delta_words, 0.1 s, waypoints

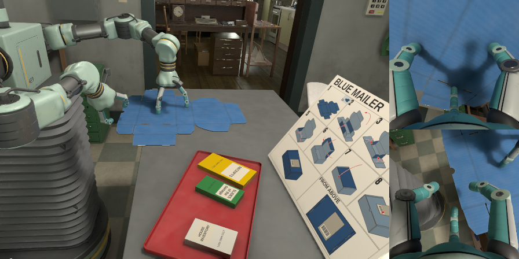R -280 418 920, 13 72 68, 78 34 -52, 67, tips 0 -41 147, 36 20 146, -36 21 146. L -92 452 1062, 1 100 0, -44 0 -90, 136, tips 0 76 146, 66 -38 147, -66 -39 146. Base. Camera 1308, 2 47 88, 100 -4 0

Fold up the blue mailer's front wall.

R right 11 down 21 away 22 tipaway 0 open 1t500500500i500500500m500500500 L left 1 down 17 cw 1 close 1t500500500i499500500m500500500 B499500500
